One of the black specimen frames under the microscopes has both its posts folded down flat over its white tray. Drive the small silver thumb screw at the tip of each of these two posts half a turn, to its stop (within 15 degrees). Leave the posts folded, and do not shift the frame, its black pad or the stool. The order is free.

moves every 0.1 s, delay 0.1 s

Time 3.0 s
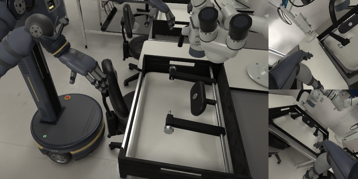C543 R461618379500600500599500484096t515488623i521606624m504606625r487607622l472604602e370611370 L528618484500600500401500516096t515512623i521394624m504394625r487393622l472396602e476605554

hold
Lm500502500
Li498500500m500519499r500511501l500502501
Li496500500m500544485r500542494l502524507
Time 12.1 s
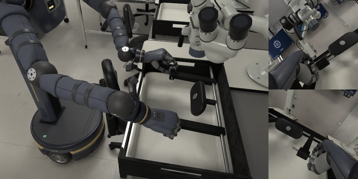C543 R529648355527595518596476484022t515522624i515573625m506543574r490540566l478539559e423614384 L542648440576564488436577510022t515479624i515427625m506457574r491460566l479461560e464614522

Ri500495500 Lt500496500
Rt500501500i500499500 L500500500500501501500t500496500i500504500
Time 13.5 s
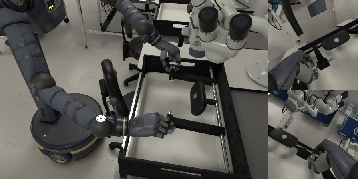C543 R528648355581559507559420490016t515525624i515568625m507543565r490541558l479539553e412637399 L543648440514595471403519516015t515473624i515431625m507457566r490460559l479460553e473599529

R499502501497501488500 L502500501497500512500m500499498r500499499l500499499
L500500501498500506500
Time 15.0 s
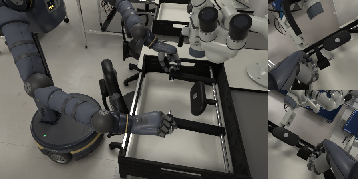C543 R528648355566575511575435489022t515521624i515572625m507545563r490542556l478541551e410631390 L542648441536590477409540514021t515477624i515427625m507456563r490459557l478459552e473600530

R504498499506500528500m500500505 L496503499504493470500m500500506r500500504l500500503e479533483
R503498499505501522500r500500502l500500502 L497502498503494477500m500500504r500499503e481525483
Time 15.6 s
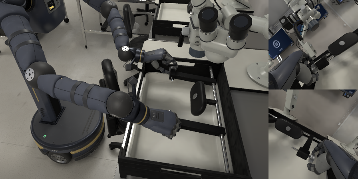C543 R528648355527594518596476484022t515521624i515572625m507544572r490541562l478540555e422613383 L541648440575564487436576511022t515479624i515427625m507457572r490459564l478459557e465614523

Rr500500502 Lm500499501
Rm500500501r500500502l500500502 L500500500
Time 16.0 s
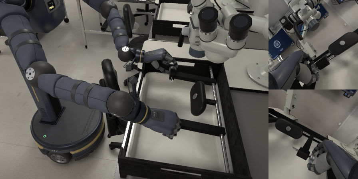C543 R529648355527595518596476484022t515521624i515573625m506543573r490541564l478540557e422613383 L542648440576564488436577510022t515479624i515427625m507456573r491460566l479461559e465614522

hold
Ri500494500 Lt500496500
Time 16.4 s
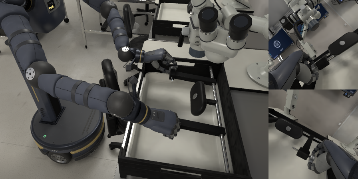C543 R529648355527595518596476484018t515524624i515569626m506543574r490540566l478539560e422613383 L542648440576564488436576510018t515476624i515429626m507456574r491460566l479461559e464614522

R498501501498500492500t502519495i503480494m500500497r500500497 L501499501499503509500t501485496i502517496m500500497r500500497l500500498
R497501501497500486500t503521494i503479493m500500497l501500497 L502498502498504515500t502480494i503523494l501500497
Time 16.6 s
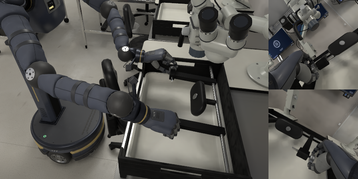C543 R529648355529594518595474484017t514524624i515568625m506543573r490540566l479539559e421614383 L542648440574566487435575510018t515475625i515429625m507456574r491460566l479461559e465613523

R497501501496500480500t502521494m500500497r500500497l501500497 L503497502497505520500i503521494m500500497r500500497
R496501502496500477500m500500497r500500497 L504497502497506524500t502480494i504522493m500500497r500500497l501499497
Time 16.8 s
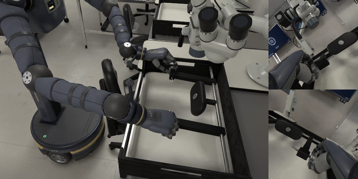C543 R529648355537591516592465485015t515525624i515567625m506543571r490540563l479539558e417618383 L542648440567573484428568511016t515474624i515431625m507456571r491460563l479461557e467612526

R496502502495501476500m500500497r500500497l500500498 L504497502496506525500i503522493m500500497e512483511
R497502502495501476500i503479493m500500497r500500497l500500498 L504498501496505525500m500500497r500500497l500500498e512476506
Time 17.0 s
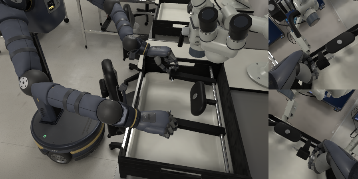C543 R528648355552584513585449487015t515525624i515567625m506543569r490540562l479539556e412624385 L542648440553583480418555513015t516474624i516431625m507456570r491460562l479461556e469610529

R497502501495501477500 L504499501495504525500m500500497r499500497l500500498e510475501
R497503501496500477500m500500497r500501497l500501498 L504499502495503526500e507477497
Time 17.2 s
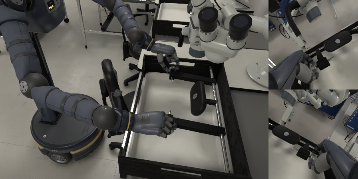C543 R528648355566574510575435488015t514525624i515567625m506544567r490540560l479539555e409631389 L542648440536590476410540515015t515474624i515432625m507456568r491460560l479460554e472605530

R497504501495501476500 L504500502495502526500m500500497r500499498l500499498e503480492
R498503501495501479500 L503500502495501522500e502484489
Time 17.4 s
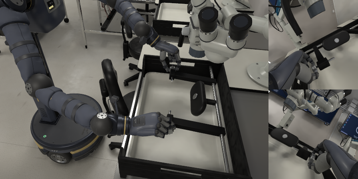C543 R528648355578563508563423490015t514525624i515567625m506544566r490540559l479539553e411636396 L543648440518594472404523516015t515474624i515432625m507456566r490460559l479460553e473600530

R498502501497501485500t503521494m500501498r499501499l500501499 L502500501496500516500
R499501500498500492500 L501500501498500509500m500499498r499499499l500499499
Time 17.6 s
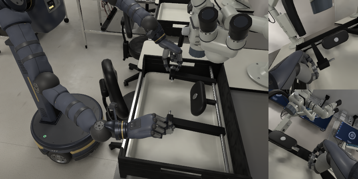C543 R528648355587549506550414492015t514525624i515567625m506544565r490541557l479540553e415638402 L543648440502595468402508516015t515474624i515432625m507456564r490460558l479460552e473597528

R500500500499500497500 L500500501499500504500
Rm500501499r500501499l500501499 L499500500
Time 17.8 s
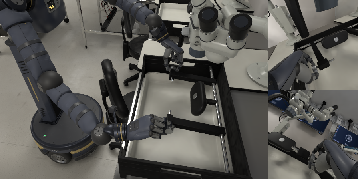C543 R528648355590543505544410493016t514525624i515567625m506544563r490541557l478541552e417638403 L543648440495594466401501516016t515474624i515432625m507456564r490459557l479459552e473596526

Lr500498499
hold
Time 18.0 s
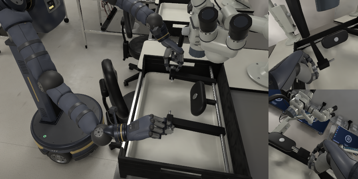C543 R528648355590543505543410493016t515525624i515567625m506545563r490542557l478542551e417638404 L543648440494594466401500516016t515474624i515432625m507455562r490459557l478459551e473596526

hold
hold
R499500500
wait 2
Rt502515496i503485496 Lt501485496i503515496
R500500500500500502500t501504499i501496499 L499499501501500498500t500496499i501504499
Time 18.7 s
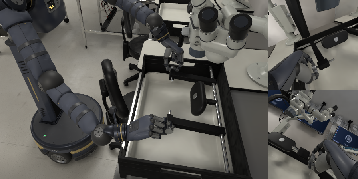C543 R528648355590543505543410493016t515525624i515567625m506545562r490542556l478542551e417638403 L543648440494594466401500516016t515474624i515432625m507455562r490457556l478459551e473596525

R500499499501500507500t500499500i500501500 L498499500502500493500t500501500i500499500
R501498500502500513500t500498500i499502500 L497500500503499486500t500503500i500498500
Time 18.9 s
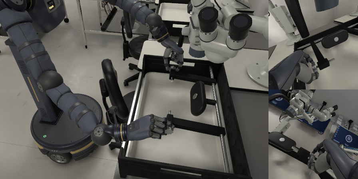C543 R528648355589545505545411493017t515525624i515568625m506545562r490542556l478542551e417638403 L543648440497594467401502516017t515474624i515430625m507455562r490457556l478459551e473596526

R502496500504499520500t500497500i500503500 L496500500504498478500t500503500i500498500e504502514
R503495500506499526500t500497500i500502500 L495501499506498472500e502503508
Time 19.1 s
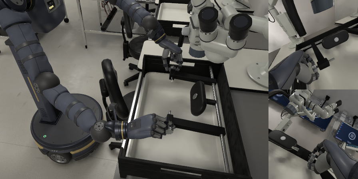C543 R528648355583555506555417491020t515523624i515570625m506545562r490542556l478542551e414638401 L543648441508595470402514515020t515476624i515428625m507455562r490457556l478459551e474597528

R504495499506499529500 L494501499506497469500e497514502
R504496499506499529500 L494502498505495468500t500502500m500501504r500502502l500501502e489529495
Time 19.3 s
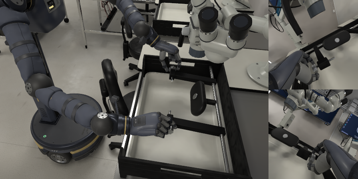C543 R528648355570570509571430489022t515522624i515572625m506545562r490542556l478542551e410634393 L542648441529592475407534515021t515477624i515428625m507455562r490457556l478459551e474597530

R504497499507500530500i500501500m500499504r500500503l501498502 L495503498504494468500m500502507r500503504l501503503e484535487
R504498499507500529500m500498507r500499504l500499503 L496503498504493470500e479534483
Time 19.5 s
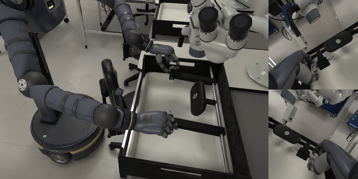C543 R528648355554583513584447488023t515521624i515572625m506545563r490542556l478542551e410626385 L542648440551584479417554513022t515478624i515428625m507456565r490458557l478459552e472602530

R503497498505501523500m500499508r500497505l501498506 L497503499503494476500m500500504r500499504l501501502e481525483
R502498499503500515500m500500507r500499505 L498502500502495484500m500500502r500499503l500500502
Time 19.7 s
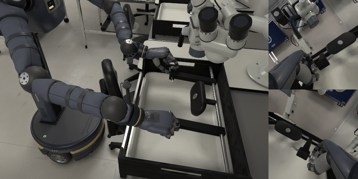C543 R529648355536592517593466485022t515521624i515572625m506544568r490541559l478540554e416618382 L542648440568572484429569512022t515479624i515428625m507457569r490460560l479461554e468610526

R500499501502500508500m500500505r500500504l500500503 L499501501501497491500m499500503r500499503
Rm500500502r500501503l500500502 Lm499500503r500501503l500500502
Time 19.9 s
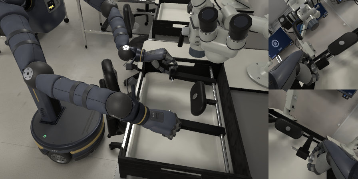C543 R529648354528594518596475484023t515521624i515573625m506544572r490540563l479539557e420613382 L541648440575565487436576511022t515479624i515428625m507457570r490459562l479461555e465613523

R500500501m500500502r500500502l500500502 Lr500501503
Rr500500502 Lm500500502r500500502l501500502
